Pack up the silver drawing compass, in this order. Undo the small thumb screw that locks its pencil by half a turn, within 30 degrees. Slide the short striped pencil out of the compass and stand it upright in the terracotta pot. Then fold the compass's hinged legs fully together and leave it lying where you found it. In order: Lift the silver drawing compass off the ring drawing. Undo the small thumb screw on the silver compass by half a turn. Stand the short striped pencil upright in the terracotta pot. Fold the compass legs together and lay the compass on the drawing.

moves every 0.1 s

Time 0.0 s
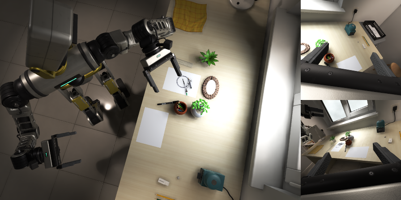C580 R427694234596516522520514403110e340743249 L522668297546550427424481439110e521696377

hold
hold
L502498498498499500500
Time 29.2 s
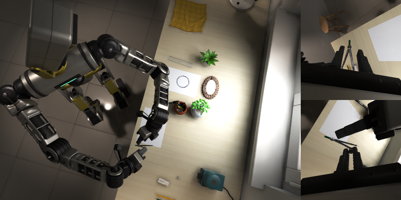C580 R497718230546581538564441549012e406695230 L492729239459575448569563536034e515724330

L500500500
L500500500500500500500
L500500499
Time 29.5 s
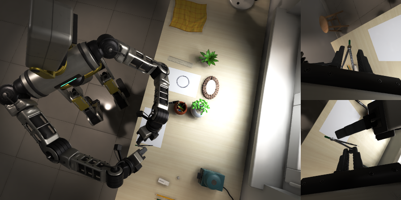C580 R497718230546581538564441549012e406695230 L492729239459575448569563536034e515724330

L501501496499499499500
L502503492499498497500
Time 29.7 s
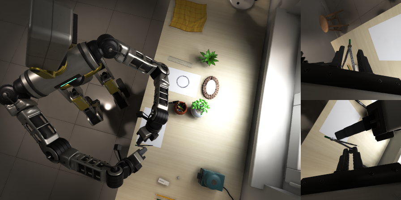C580 R497718230546581538564441549012e406695230 L492730237461575447569562537034e515724329

L502504490
L502503490500499499492
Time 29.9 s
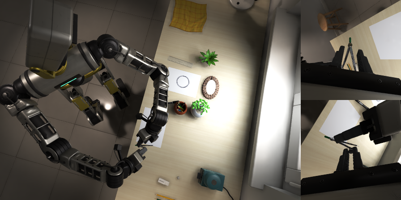C580 R497718230546581538564441549012e406695230 L492731235462576447570561537034e515724328

L502502494
L500500498499500500491
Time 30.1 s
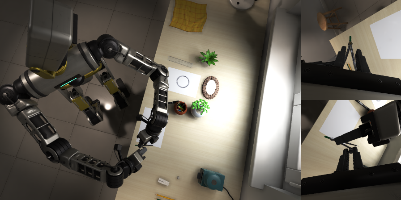C580 R497718230546581538564441549012e406695230 L493731234463576446570561537021e515724327

L499499499
L498498499500500500492
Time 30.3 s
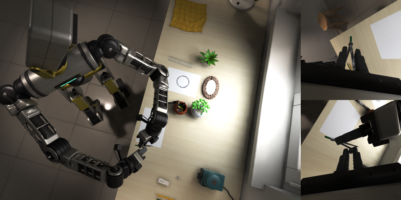C580 R497718230545581538564441549012e406695230 L493731234462575446570561537014e514724327

L498498499
R500500500 L498498499
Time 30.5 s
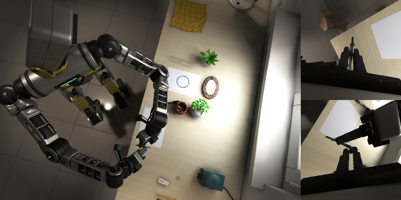C580 R497718230545581538564441549012e406695230 L492730234463576446570561537013e514724326

hold
L499499500500500500487
